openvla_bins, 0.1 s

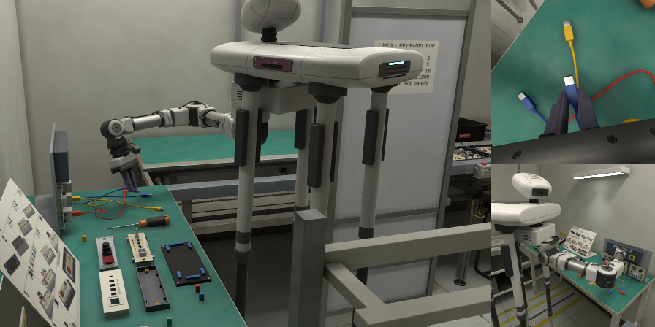R -412 88 1801, 28 94 17, -32 26 -91, 14. Base. Camera 677, 3 -96 -28

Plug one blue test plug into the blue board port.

122 126 130 127 155 135 0 128 128 128
